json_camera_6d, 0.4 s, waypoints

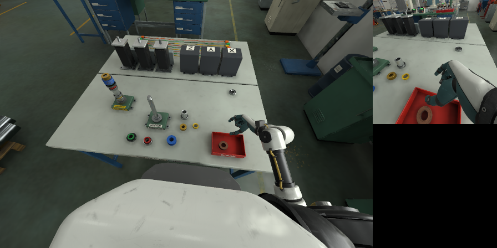R 241 15 668, -64 34 69, 10 -86 51, 43, tips 15 7 124, 15 86 125, 6 43 74, -10 40 66, -21 39 59. Base. Camera 698, 0 -51 -86
{"arm": {"position": [0.241, 0.015, 0.668], "rotation": [-0.762, -0.393, -0.514, 0.098, -0.856, 0.508], "gripper": 0.043, "thumb": [0.015, 0.007, 0.124], "index": [0.015, 0.086, 0.125], "middle": [0.006, 0.043, 0.074], "ring": [-0.010, 0.040, 0.066], "little": [-0.021, 0.039, 0.059]}, "base": [0.000, 0.000, 0.000]}

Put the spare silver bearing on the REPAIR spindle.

{"arm": {"position": [0.297, -0.141, 0.699], "rotation": [-0.672, -0.646, -0.362, 0.488, -0.754, 0.440], "gripper": 0.043, "thumb": [0.015, 0.006, 0.124], "index": [0.015, 0.086, 0.125], "middle": [0.006, 0.043, 0.074], "ring": [-0.010, 0.040, 0.066], "little": [-0.021, 0.039, 0.059]}, "base": [0.000, 0.000, 0.000]}
